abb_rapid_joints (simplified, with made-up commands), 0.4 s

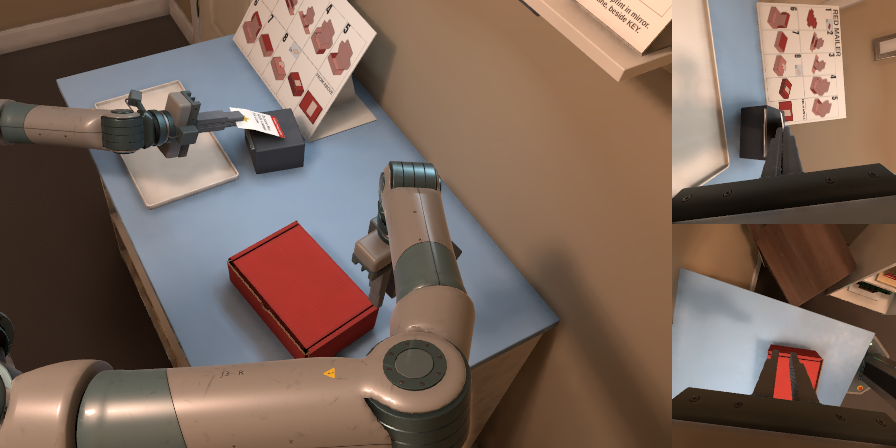R joints 107 45 -113 97 -80 77 -38, 633 -293 963, 0 0 -100, -100 5 0, 20. L joints 33 43 -50 113 -6 -55 153, 738 247 886, 94 -7 -34, 34 -3 94, 0. Torso joints 696. Base. Camera 106 -643 1900, 47 42 -78, 74 -67 8
T_ROB_R: MoveAbsJ [106.7,44.7,-113.4,97.1,-79.8,77.1,-38.1], v10, fine, tool0;
T_ROB_R: g_MoveTo 20.2;
T_ROB_L: MoveAbsJ [33.0,43.3,-50.2,112.8,-5.6,-55.0,153.5], v10, fine, tool0;
T_ROB_L: g_MoveTo 0.3;
Set_torso [695.9];
Set_base [0.0,0.0,0.0];

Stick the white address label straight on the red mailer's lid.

T_ROB_R: MoveAbsJ [106.8,44.7,-113.4,97.1,-79.7,77.2,-38.2], v10, fine, tool0;
T_ROB_L: MoveAbsJ [37.2,42.7,-48.9,119.6,0.0,-64.1,149.5], v150, fine, tool0;
T_ROB_L: g_MoveTo 0.0;
Set_torso [694.7];
